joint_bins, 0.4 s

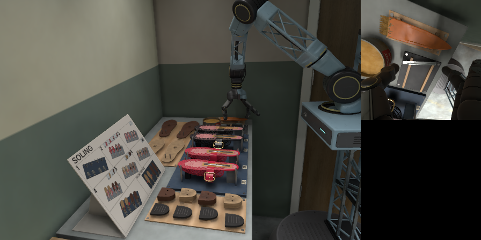R joints 13 46 -46 115 51 41 81, 444 -441 56, -1 0 -100, -99 -14 0, 109, tips 0 -67 176, 30 122 159, 0 65 178, -30 125 157. Torso joints 488. Camera 593 1146 604, 12 -94 -33, -99 -10 -6

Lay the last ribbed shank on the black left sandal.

132 133 135 128 134 122 124 184 128 128 128 128 128 128 128 128 128 128 128 128 128
